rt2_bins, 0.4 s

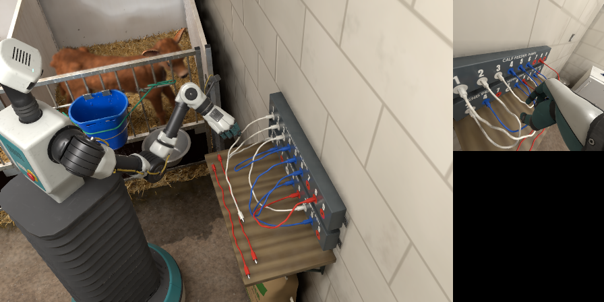R 502 -356 255, 35 -17 -92, -19 -98 11, 11, tips 15 29 125, 15 65 125, 6 44 75, -10 40 65, -21 39 59. Base. Camera -338 -1050 1350, 50 45 -74, 62 -79 -5

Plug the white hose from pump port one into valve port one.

0 90 108 118 109 171 159 228 128 128 128 128 128 128 128 128 128 128 128 128 128 128 128 128 128 128
